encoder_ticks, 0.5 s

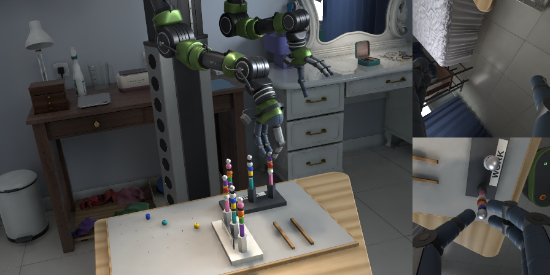R joints -5 16 71 -9 -48 -166, 629 -189 171, 0 0 -100, -99 10 0, 15, tips 0 -16 146, 12 16 146, -12 16 146. L joints 0 -18 119 -2 -100 -3, 438 224 246, 66 0 -76, -75 6 -65, 126, tips 0 75 145, 12 -74 147, -12 -74 147. Torso joints 820. Base. Camera 1452 -957 670, -77 52 -37, 59 81 -9
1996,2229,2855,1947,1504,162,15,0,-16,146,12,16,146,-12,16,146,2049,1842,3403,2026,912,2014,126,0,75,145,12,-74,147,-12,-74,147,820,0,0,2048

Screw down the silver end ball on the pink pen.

1996,2229,2855,1947,1504,162,0,0,-8,146,12,9,146,-12,7,147,2049,1842,3403,2026,911,2014,126,0,75,145,12,-74,147,-12,-74,147,820,0,0,2048
